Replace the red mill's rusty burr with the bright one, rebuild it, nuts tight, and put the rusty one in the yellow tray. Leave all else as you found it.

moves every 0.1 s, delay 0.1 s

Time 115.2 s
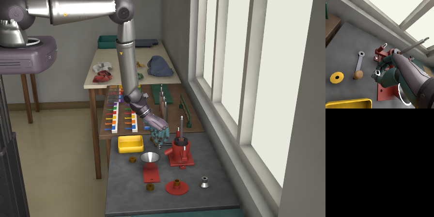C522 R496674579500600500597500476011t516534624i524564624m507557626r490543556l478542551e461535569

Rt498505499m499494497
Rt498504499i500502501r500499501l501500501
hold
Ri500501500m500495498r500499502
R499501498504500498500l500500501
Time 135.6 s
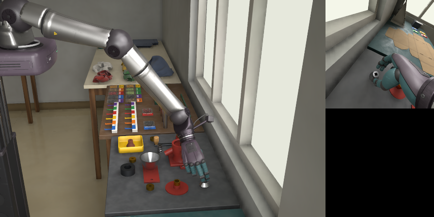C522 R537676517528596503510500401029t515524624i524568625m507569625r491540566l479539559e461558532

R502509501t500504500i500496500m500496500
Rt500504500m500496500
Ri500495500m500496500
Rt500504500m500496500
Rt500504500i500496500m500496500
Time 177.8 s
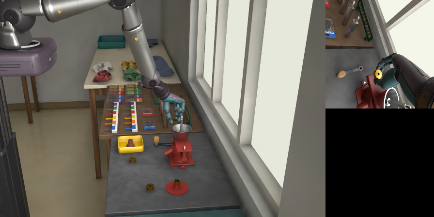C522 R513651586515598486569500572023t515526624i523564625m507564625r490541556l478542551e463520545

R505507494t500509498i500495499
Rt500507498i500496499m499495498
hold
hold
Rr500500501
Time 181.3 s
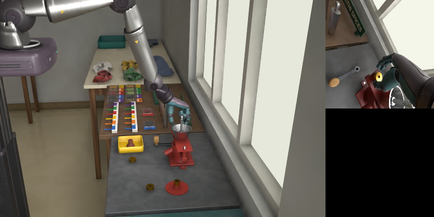C522 R517656587512598484582500558042t513516624i524573625m506573625r490540565l479539557e463524556

R512499512t503509500
R516499506t502513500l500500502
R518499499500500499500t499515499
R517500491t495515498
R513499484t491512498
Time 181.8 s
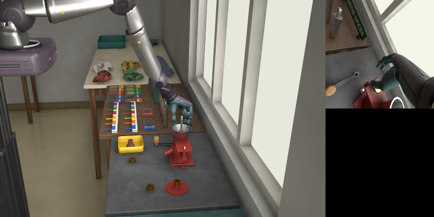C522 R521656592511598484579501561042t523516625i524573625m506573625r490540566l479539559e463526558

R506499480t489507499
R498499480t490499500
R491500483t493494501
R486501488t495490501
R483501495t499489502e501498491
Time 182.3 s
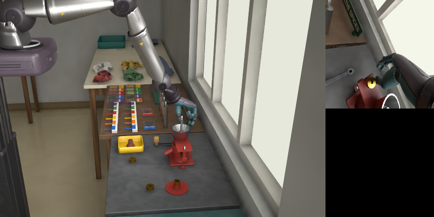C522 R524656586513598484579500561026t512532622i524573625m506573625r490540566l479539559e464526553

R482501500t502487502
R484501506t505487502
R487501511t508490502
R493500515t510495501
R499499517t510500501
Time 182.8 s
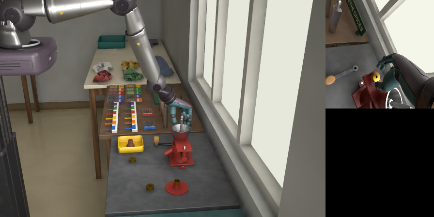C522 R519656586512598484579500561043t508515624i524573625m506573625r490540566l479539559e464525551

R505499515t509505500
R511499511t506509500
R514499505t503512500
R517499499t500513499
R515499492t496514499
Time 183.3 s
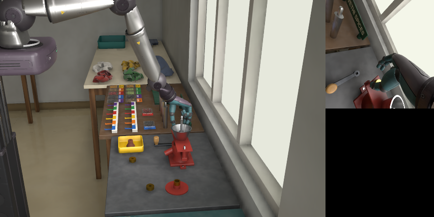C522 R520657591512598484579500561047t522511625i524573625m506573625r490540566l479539559e463526557

R512499485t493511499
R507499481t491508499
R500499480t489501500
R492500482t487494501
R486501486t488488502
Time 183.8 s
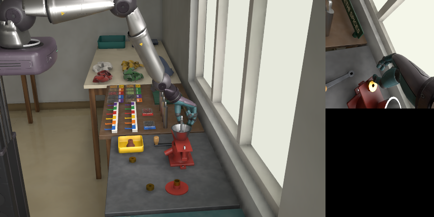C522 R525656588512598484579500561024t521534622i524573625m506573625r490540566l479539559e464527553

R483502492t491484502
R482502500t496482502
R484501506t501484502
R487501511t506489501
R493500514t508495501
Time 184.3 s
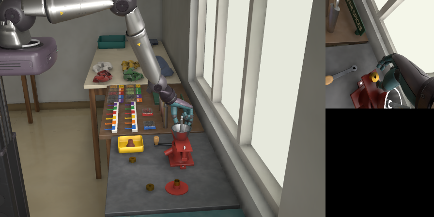C522 R520657585513598484579500561040t505518623i524573625m506573625r490540566l479539559e464525551

R499500515t508500501
R506499513t507504501
R511499511t507508500
R514499505t505512500
R517499499t502516499
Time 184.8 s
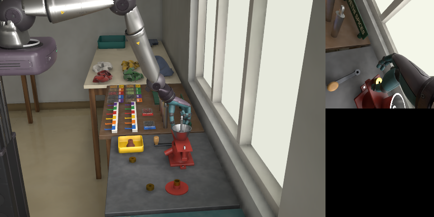C522 R519657590512598484579500561051t516507625i524573625m506573625r490540566l479539559e463526556

R516499492t498518499
R514499485t494517499
R508499481t492512499
R501499479t487505499
R492500481t487497500
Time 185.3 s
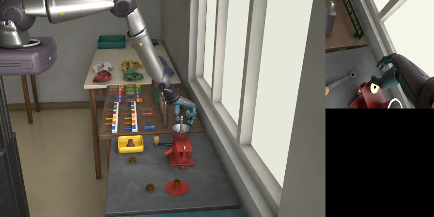C522 R524657590512598484579500561027t524531623i524573625m506573625r490540566l479539559e463527555

R486501486t489491501
R483501493t493486502
R482501500t497484503
R484501506t502484503
R487501510t506487502
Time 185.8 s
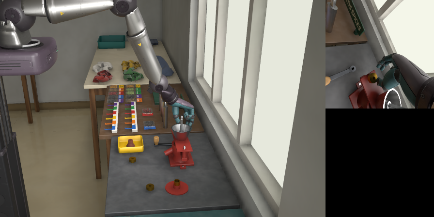C522 R521656585513598484579500561031t506527622i524573625m506573625r490540566l479539559e464526551

R492501514t509492502
R498500516t511498501
R505500514t511503501
R511500511t509508500
R515500505t506512500
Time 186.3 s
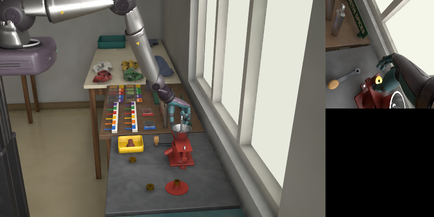C522 R518657590512598484579500561050t514508625i524573625m506573625r490540566l479539559e463525556

R517499499t502514499
R515499492t497516499
R512499485t494513499
R507498481t490511499
R501499479t487504500
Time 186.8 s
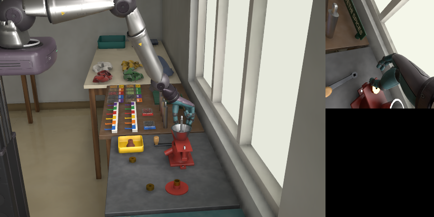C522 R523657591512598484579500561035t527523624i524573625m506573625r490540566l479539559e463527556

R493500481t487496501
R486501486t489490501
R480501490t492486502
R474501494t497483502
R475500496t501483502
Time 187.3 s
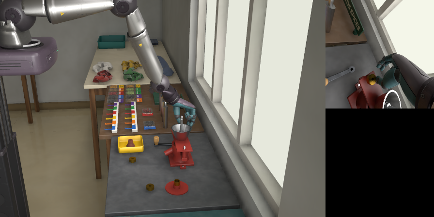C522 R522657585513598484579500561026t509532622i524573625m506573625r490540566l479539559e464526551

R482500498t506487502
Rt506496501
Rt505503500
Rt503505500
Rt502504500
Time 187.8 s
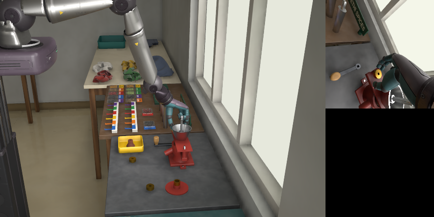C522 R516657584512598484579500561042t513516624i524573625m506573625r490540566l479539559e464524550

R499499500t501502500
R502500508
R506502516
R507502520
R508501519
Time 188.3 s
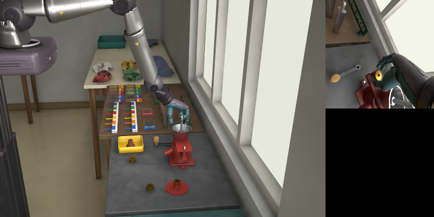C522 R517657586512598484579500561039t515519624i524573625m506573625r490540566l479539559e464525552

R511499515t501506500
R515499511t501510500
R520499504t499512499
R521499495t496514499
R517499485t494512498
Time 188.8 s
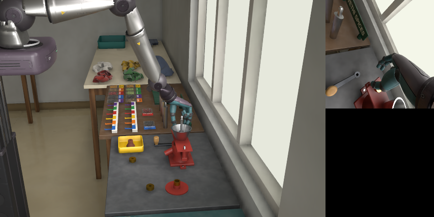C522 R521658593512598484579501561043t520515625i524573625m506573625r490540566l479539559e463527559

R510499479t492507499
R500499478t494501499
R492500481t496496500
R486499487t498494501e501496482
R482500491t500491502
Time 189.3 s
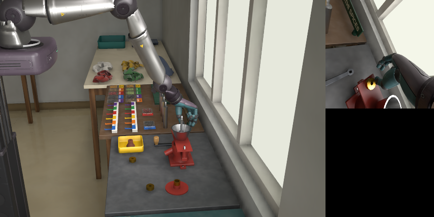C522 R525657586512598484579500561028t512530622i524573625m506573625r490540566l479539559e464528552

R477500495t502489502
R473499497500499500500t504488502
R476500499500493500500t507488502
R486499500500487500500t506498501i500496500m501495500
R495499498500482500500t502501500
